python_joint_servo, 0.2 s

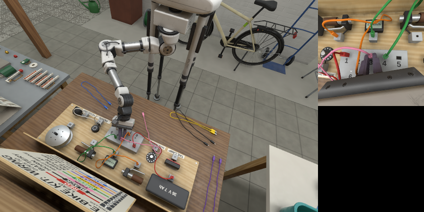R joints 60 88 -99 113 -122 56 -132, 818 2 868, 57 15 -81, 25 -97 1, 11. Torso joints 640. Base. Camera 1041 254 1658, -54 -16 -83, -41 91 9
arm.servo_j([1.050, 1.532, -1.737, 1.967, -2.136, 0.969, -2.298])
arm.gripper.move(0.011)
torso.move(0.640)
base.move(0.000, 0.000, 0.000)

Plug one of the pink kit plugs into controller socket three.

arm.servo_j([1.046, 1.532, -1.737, 1.962, -2.121, 0.977, -2.306])
arm.gripper.move(0.026)
